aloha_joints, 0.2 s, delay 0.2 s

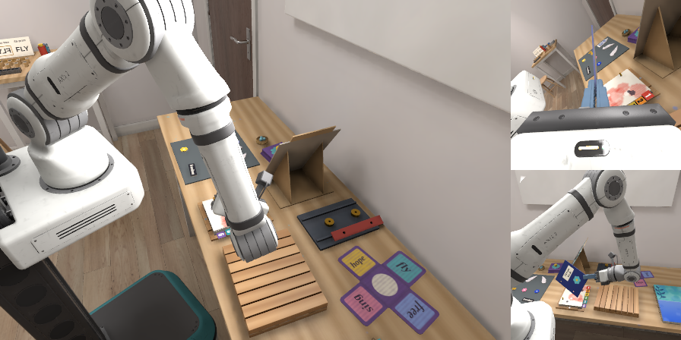R joints 72 52 110 44 84 41, 310 -279 173, 45 83 -32, 70 -55 -45, 2. Torso joints 602. Base. Camera -20 -723 669, 53 58 -62, 73 -68 -2
[1.259, 0.916, 1.920, 0.761, 1.463, 0.721, 0.02, 0.602, 0.000, 0.000, 0.000]

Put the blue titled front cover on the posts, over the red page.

[1.358, 0.952, 2.071, 0.964, 1.384, 0.872, 0.00, 0.602, 0.000, 0.000, 0.000]
